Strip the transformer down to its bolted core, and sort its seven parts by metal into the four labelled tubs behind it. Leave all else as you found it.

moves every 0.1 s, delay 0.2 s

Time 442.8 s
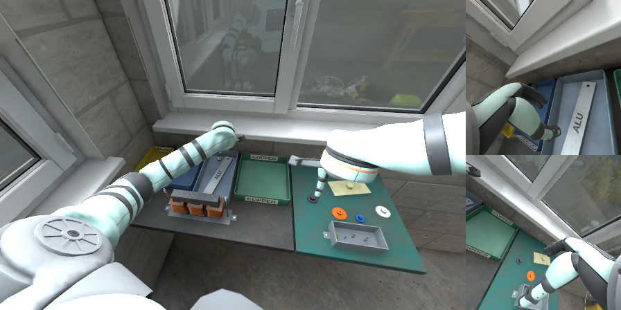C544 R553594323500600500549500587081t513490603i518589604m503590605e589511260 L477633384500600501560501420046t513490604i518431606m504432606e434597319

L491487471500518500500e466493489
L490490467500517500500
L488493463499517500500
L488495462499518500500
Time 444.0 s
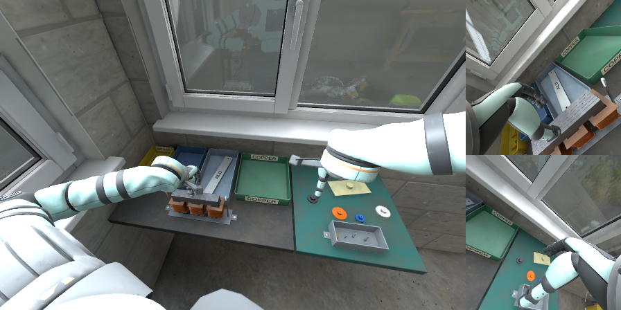C544 R553594323500600500549500587081t513490603i518589604m503590605e590511260 L464630344500600501485501401046t513490604i518431606m504432606e391583295

L500520499
L500510498
L500502498
hold
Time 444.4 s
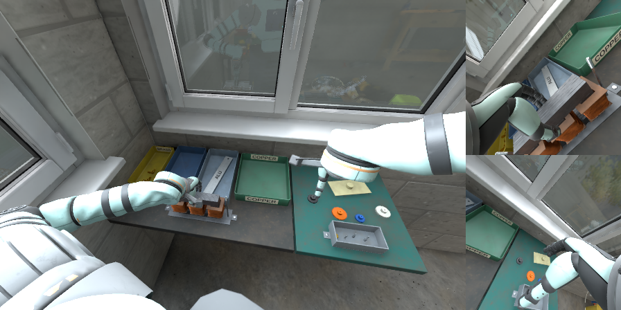C544 R553594323500600500549500587081t513490603i518589604m503590605e590511260 L463641343500600500483500401046t513490604i518431606m504432606e391589290

hold
hold
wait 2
L501499500
hold
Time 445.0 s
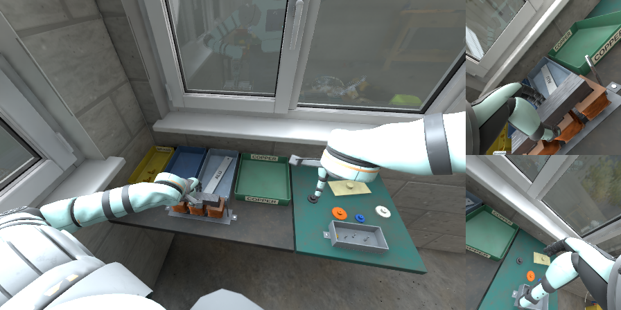C544 R553594323500600500549500587081t513490603i518589604m503590605e590511260 L463642343500600500483500401046t513490604i518431606m504432606e391589290

hold
Lt500499500m500501499
Lt500494500i500505499m500506499
hold
Li500505500m500505500
Lt500496500i500505500m500504500
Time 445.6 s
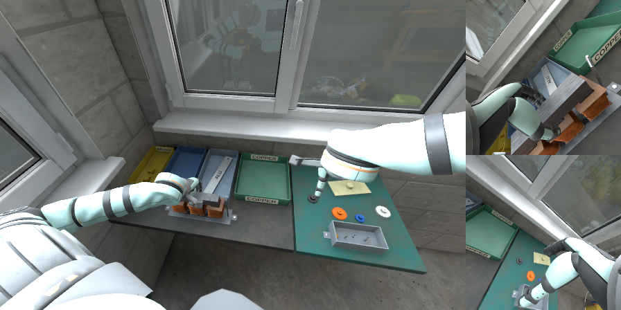C544 R553594323500600500549500587081t513490603i518589604m503590605e590511260 L463642343500600500483500401044t513489604i518432606m504433605e391590290

Lt500496500m500504500
Li500505500m500504500
Lt500496500i500505500m500504500
Lt500496500m500504500
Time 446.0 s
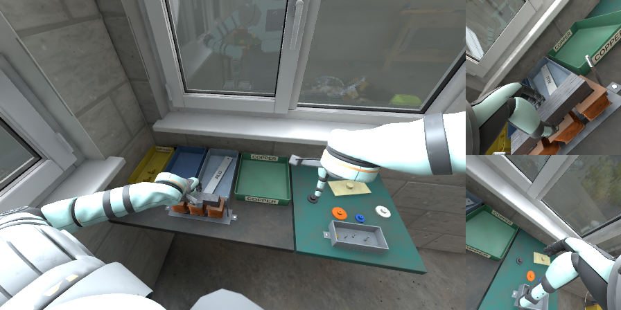C544 R553594323500600500549500587081t513490603i518589604m503590605e590511260 L463642343500600500483500401032t513483604i518439605m504439605e391590290

Lt500501500m500499500
Lt501484496i499510497m500505498
Lt503468488i499520493m500510496
Lt505459479i499526488m500515494
L500493499500499500500t505461481
L500486499500497500500t505460480i499527488m501515494
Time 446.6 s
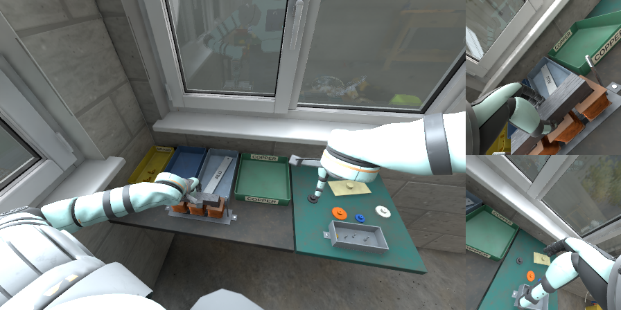C544 R553594323500600500549500587081t513490603i518589604m503590605e590511260 L463642343500600500483500401024t513480604i518443605m503442605e391590290

L502481506500493500500t505461480i501528488
L504480516501489500500
L503479524501485500500t504460479i499527488
L500485530500483501500
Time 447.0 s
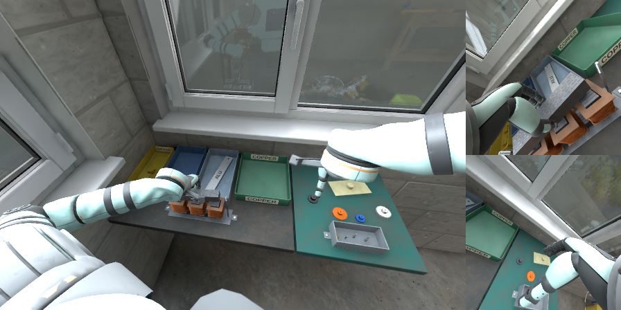C544 R554594323500600500549500587081t513490603i518589604m503590605e590511259 L464638345500600500491500400023t513480604i517444605m504443605e393590290

L493493535500483501500
L484497538501483500500e513502514
L477497538501482500500e510499513
L475497536501482500500e511499513
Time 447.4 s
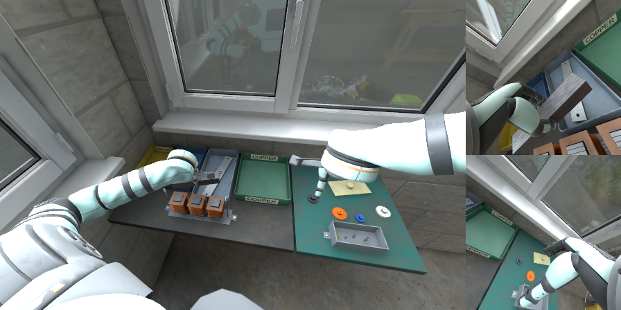C544 R553594323500600500549500587081t513490603i518589604m503590605e590510259 L462636360500600499516499401023t513479604i519444605m504443605e400594298

L475497535501482500500e513499513
L475496535501482501500e515499515
L475497536501482501500e517499517
L475499536501483500500e519498518
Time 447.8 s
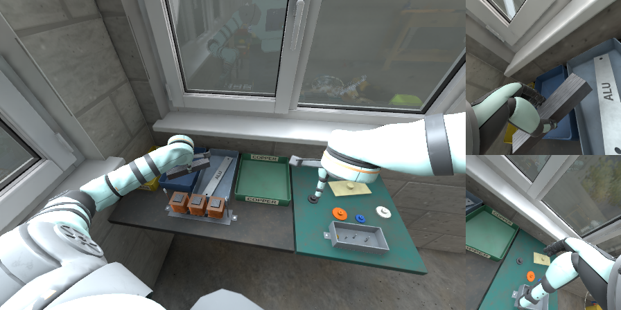C544 R554594322500600500549500587081t513490603i518589604m503590605e590511259 L451638377501600499543499410023t513479604i519444605m504443605e405594303

L477502531501483500500e521499517
L482508523502482501500e523501515
L490518513502483501500e524505512
L496528505501485501500e526509508
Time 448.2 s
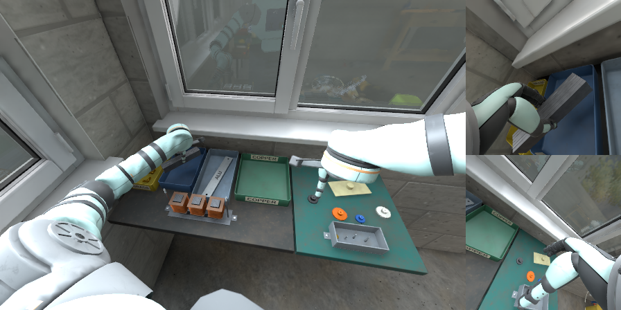C544 R554594322500600500549500587081t513490603i518589604m503590605e590510259 L440642392501600499566499425023t513479604i519444605m504443605e414594309

L499531500501490501500e523510505
L500529498501496501500e517507503
L500522498501499500500e512504502
L500513498e509502502
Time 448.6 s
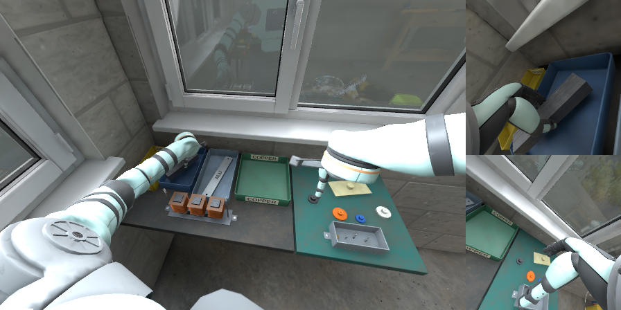C544 R553594322500600500549500587081t513490603i518589604m503590605e590510259 L438657395500600499579500439023t513479604i519444605m505443605e424598313

L500504498e506501502
Le502499503
hold
hold
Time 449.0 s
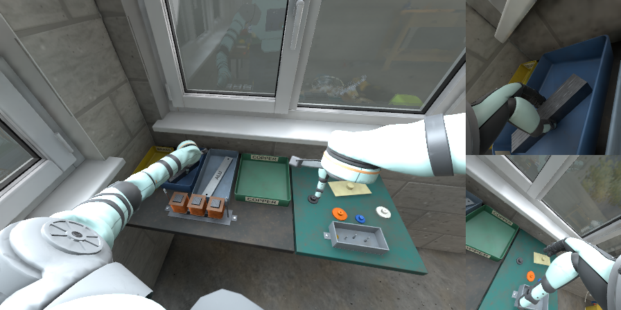C544 R553594322500600500549500587081t513490603i518589604m503590605e590510259 L439664395500600500579500439023t513479604i519444605m504443605e428600313

hold
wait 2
L500493497
hold
hold
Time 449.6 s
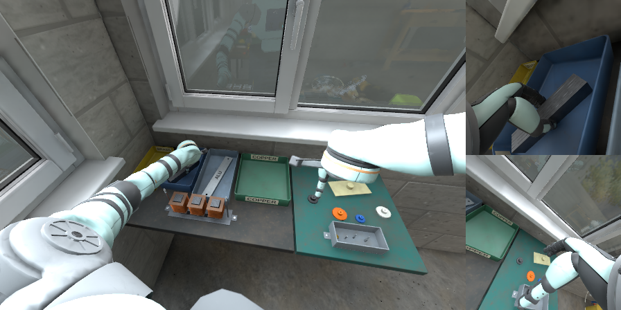C544 R553594322500600500549500587081t513490603i518589604m503590605e590510259 L438664395500600500579500439023t513479604i519444605m505443605e427599313

Lt505461480i498525489m499514494
L501497498t502480494i499513496m500507498
Lt500501500i501500500m501500500
Li501499500m501499500
Lt500502500i500499500m500499500
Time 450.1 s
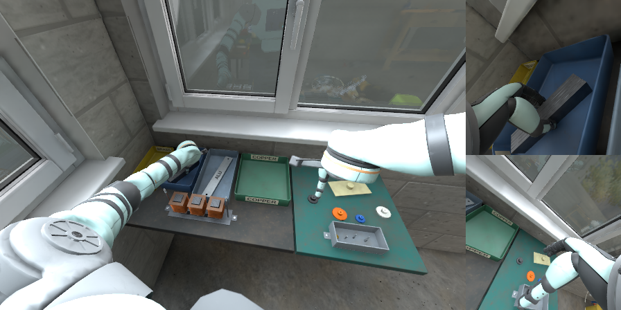C544 R553594322500600500549500587081t513490603i518589604m503590605e590510259 L438664395500600500579500439024t512480604i518443605m504442605e427600313

Lt500501500i500499500m500498500
Lt500503500i500497500m500497500
Lt500507500i499492500m500493500
L500498498t500505500i499493500m499495500
L500499498t500503500i499497500m499498500
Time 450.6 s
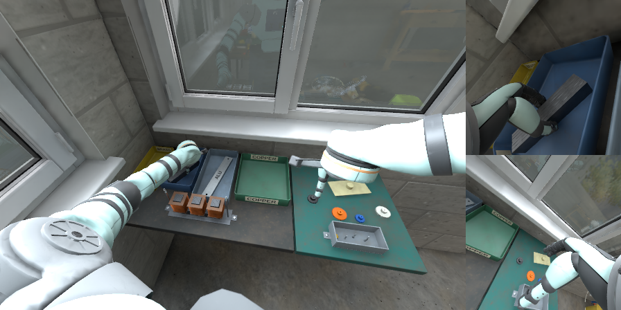C544 R553594323500600500549500587081t513490603i518589604m503590605e590511260 L438664395500600500579500439030t512483605i519440606m505439606e427600314

hold
Lt500499500
hold
hold
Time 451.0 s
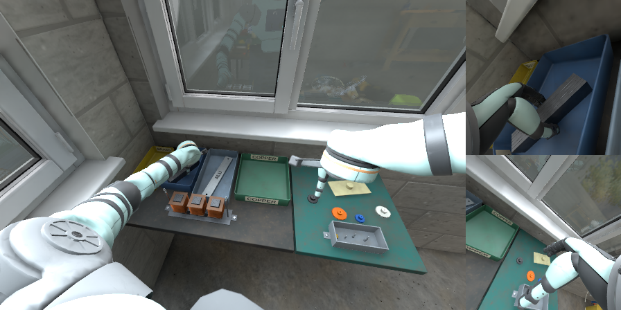C544 R553594323500600500549500587081t513490603i518589604m503590605e590511260 L438664395500600500579500439039t512487605i518435606m504435606e427600314

L500487498t500505500i500495500m500495500
L500474498500501500500t500511500i500489500m500489500
L500462499500507500500t500515500i500485500m500485500
L501455498500513500500
L504459493500517500500
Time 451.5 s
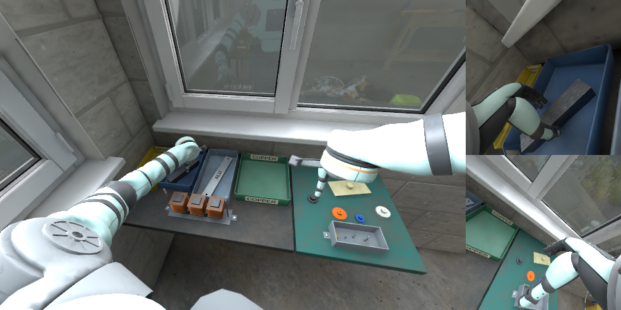C544 R553594323500600500549500587081t513490603i518589604m503590605e590511259 L438657395500600500578500437051t512492605i518428606m504429606e425599313

L509466487500518500500e474487493
L517475477500518500500
L524483469500518500500
L528491463499517500500
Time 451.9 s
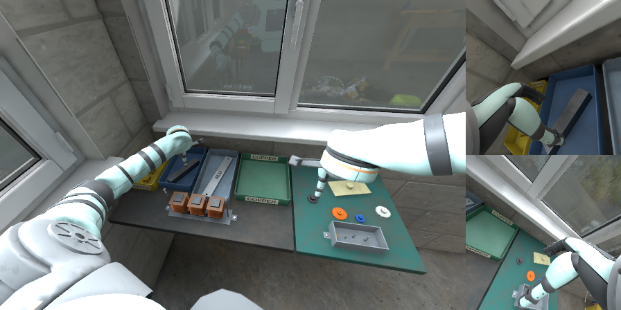C544 R553594323500600500549500587081t513490603i518589604m503590605e590511260 L441641391500600501559501419069t512502605i518420606m504420606e413594311

L531497459499517500500
L532499458499518500500
L532499457499518499500
L532499457499518499500e493502491
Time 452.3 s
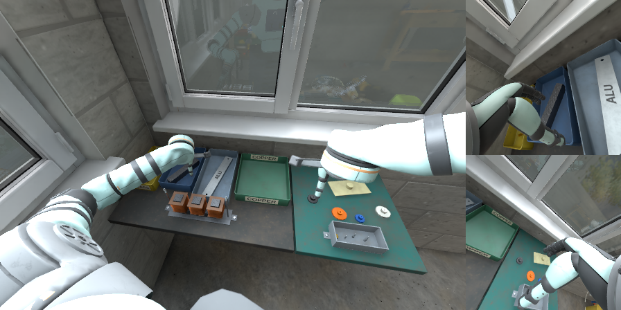C544 R553594323500600500549500587081t513490603i518589604m503590605e590511260 L454638375499600501535501406069t512502605i518420606m504420606e406594304

L532500458499518500500e496502494
L533500458500518500500e499505495
L533500458500518499500
L530503461499517499500
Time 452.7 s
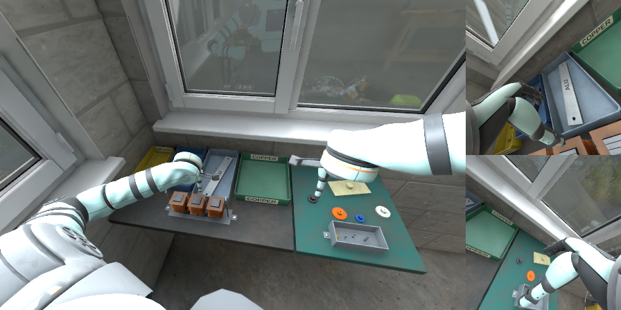C544 R553594323500600500549500587081t513490603i518589604m503590605e590511260 L468638357499600501508501400069t512502605i518420606m504420606e403595300

L526508465499516500500
L517518477499510500500
L508526490
L503523496
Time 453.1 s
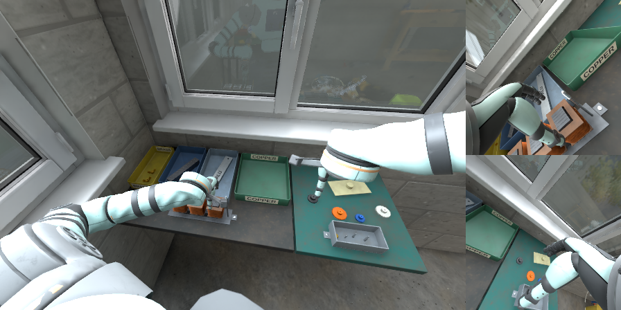C544 R553594323500600500549500587081t513490603i518589604m503590605e590511260 L480641341500600501484501401069t512502605i518420606m504420606e404599297

L500515499
L500507499
hold
hold
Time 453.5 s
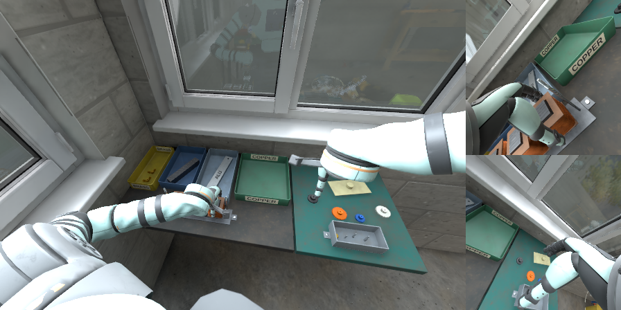C544 R553594323500600500549500587081t513490603i518589604m503590605e590511260 L481650340500600500483500401069t512502605i518420606m504420606e405603294

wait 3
L500498500
hold
hold
L501498499
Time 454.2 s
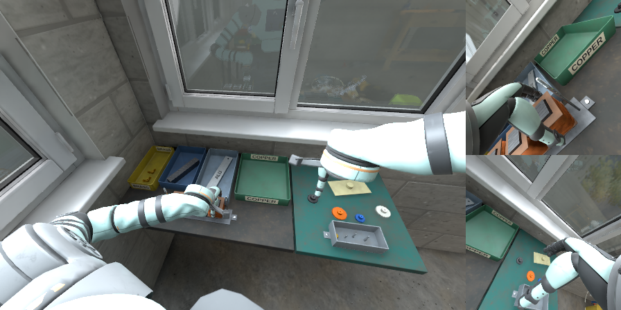C544 R553594323500600500549500587081t513490603i518589604m503590605e590511260 L481651340500600500483500401069t512502605i518420606m504420606e405603294

hold
Lt500498500i500502500m500502500
Lt500496500i500504500m500504500
hold
Lt500496500i500504500m500504500
Lt500496500i500504500m500505500
Lt500496500i500504500
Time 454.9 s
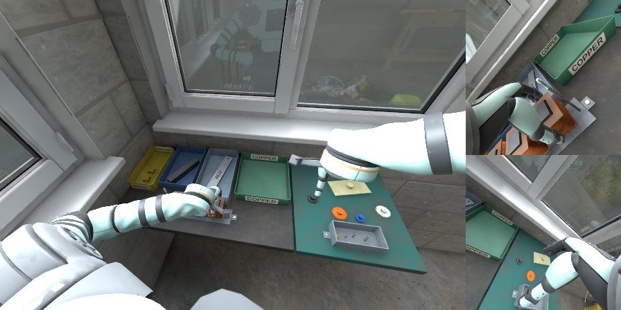C544 R553594323500600500549500587081t513490603i518589604m503590605e590511260 L481651340500600500483500401063t512499605i518423606m504423606e405603294

Lt500496500i500504500m500505500
Lt500496500i500504500m500505500
Lt500496500i500504500m500505500
Lt500501500i500504500m500500499
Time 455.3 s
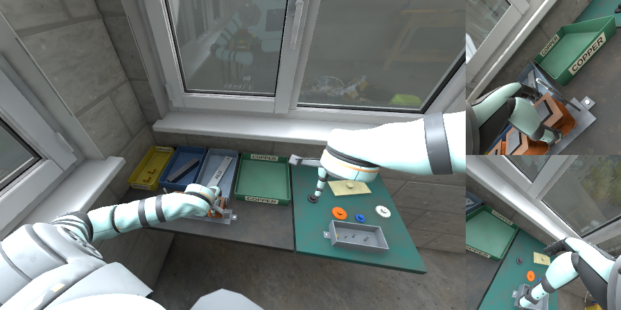C544 R553594323500600500549500587081t513490603i518589604m503590605e590511260 L481651340500600500483500401054t513495605i518428606m504428606e405603294

Lt500495500i500503500m500502499
Lt501481498i499510499m500506498
Lt502468494i499517497m500511498
Lt503466493i499520497m500512498
L500497499t503466492i500522496m500514498
L500491499
L500481499m500514497e498493506
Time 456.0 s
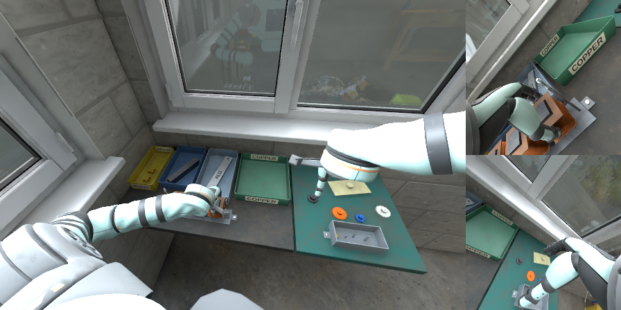C544 R553594323500600500549500587081t513490603i518589604m503590605e590511260 L481651340500600500483500401049t513492605i518431605m504430605e405603294

L501468499t502466492e498490509
L501457499e499489511
L501452503500503500500e498484516
L504454511500507500500e499479521
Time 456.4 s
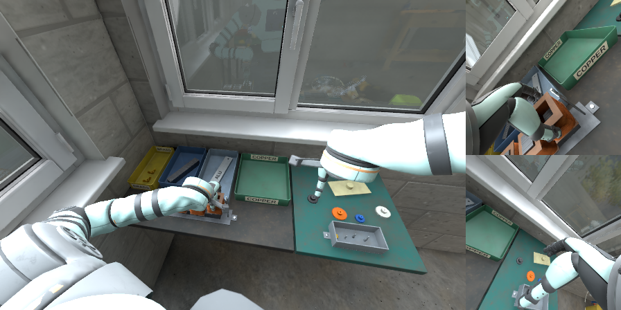C544 R553594323500600500549500587081t513490603i518589604m503590605e590511260 L481641341500600500483500401049t513492605i518431605m504430606e405601296

L510469526500509500500
L519487538500509500500
L532496534501508500500
L544500523501508500500
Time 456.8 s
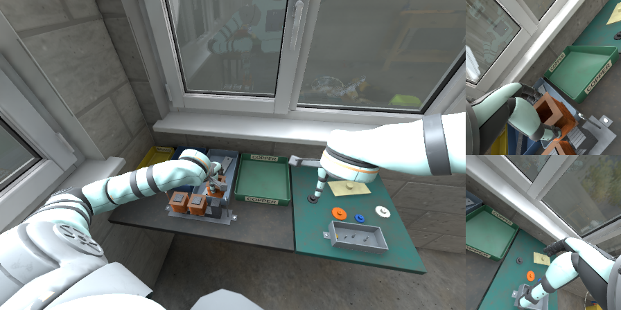C544 R553594323500600500549500587081t513490603i518589604m503590605e590511260 L484626349500600500473500404049t513492605i518431605m504431605e405593305

L551501514501508500500
L553500509501508500500
L553500507501509499500
L552501508501509499500
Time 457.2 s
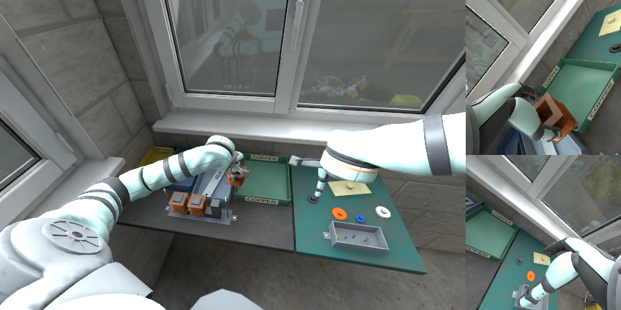C544 R553594323500600500549500587081t513490603i518589604m503590605e590511259 L503628359499600500461500408049t513492605i518431605m504431605e421596314

L552501509500508500500
L552503508500507500500
L548511507501508499500
L542522506501510499500
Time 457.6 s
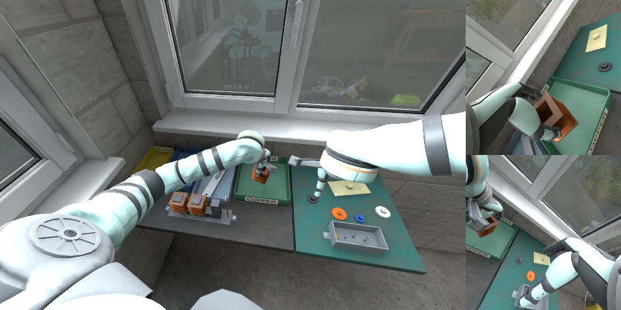C544 R553594323500600500549500587081t513490603i518589604m503590605e589511260 L526629364499600499450499413049t513492605i518431605m504431605e442597320

L525535503501510499500
L508543500501507499500
L500541498501504499500
L500534497
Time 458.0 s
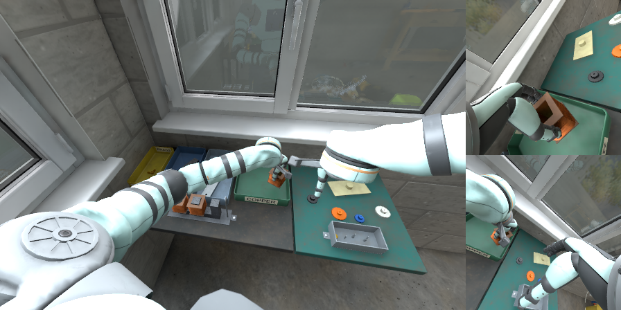C544 R553595323500600500549500587081t513490603i518589604m503590605e589511260 L540642367500600500439499421049t513492605i518431605m504431605e456597321

L499525498
L500516498
L500507498
hold
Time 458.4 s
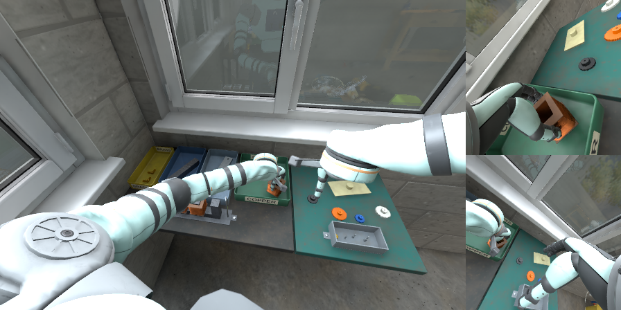C544 R553594323500600500549500587081t513490603i518589604m503590605e589511260 L540657367500600500437500422049t513492605i518431605m504431605e459601317

L500497498
hold
hold
hold
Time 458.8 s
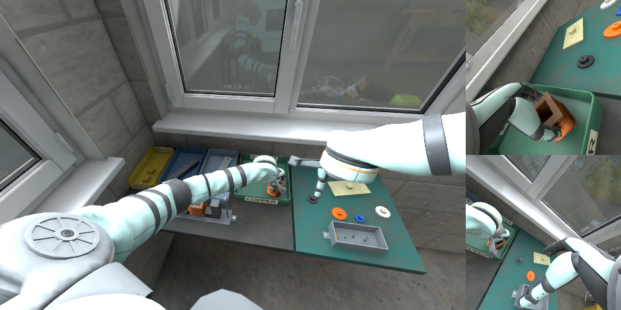C544 R553594323500600500549500587081t513490603i518589604m503590605e589511260 L540658367500600500437500422049t513492605i518431605m504431605e459602316

L500499499t501482498i499511499m500507499
Lt501500500i500501500m500501500
Lt500501500i500499500m500499500
Lt500501500i500498500m500498500
Lt500501500i500498500m500497500
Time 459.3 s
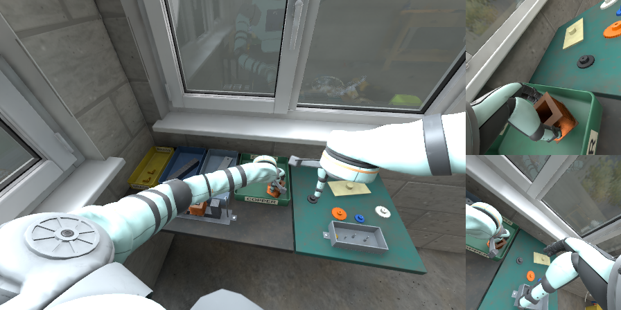C544 R553594323500600500549500587081t513490603i518589604m503590605e589511260 L540658367500600500437500422050t513493605i518431606m503430606e459602316

Lt500502500i500497500m500497500
Lt500507500i500492500m500492500
Lt500502500i500497500m500498500
L500492498t500505500i500493500m500494500
L500481498
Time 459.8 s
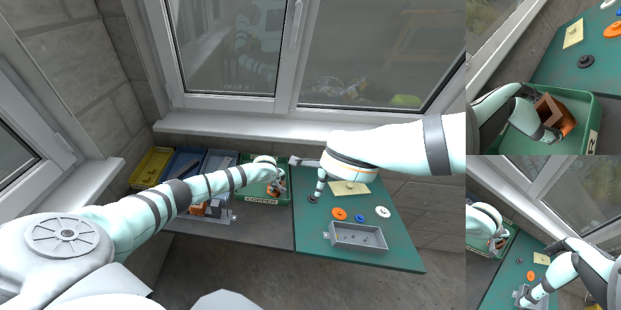C544 R553594323500600500549500587081t513490603i518589604m503590605e589511260 L540658367500600500437500422059t513497605i518426606m503426606e459602316

L500468499500498501500e496491509
L499456499500495501500
L491454496500492500500
L479458493500490500500
